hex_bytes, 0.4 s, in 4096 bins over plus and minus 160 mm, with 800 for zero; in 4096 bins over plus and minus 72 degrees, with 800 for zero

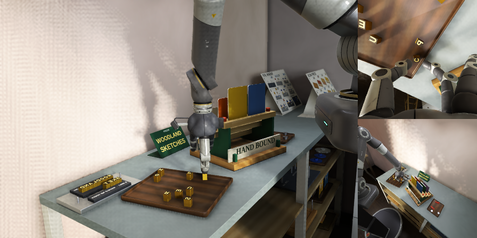R 65 355 942, 0 100 4, 0 -4 100, 25, tips 0 -25 176, 30 123 159, 0 23 178, -30 125 157. Base. Camera 1297, -1 21 98, 100 5 0

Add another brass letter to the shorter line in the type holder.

7FA80281F800800800D61800800800800800800800800800800800800800800800
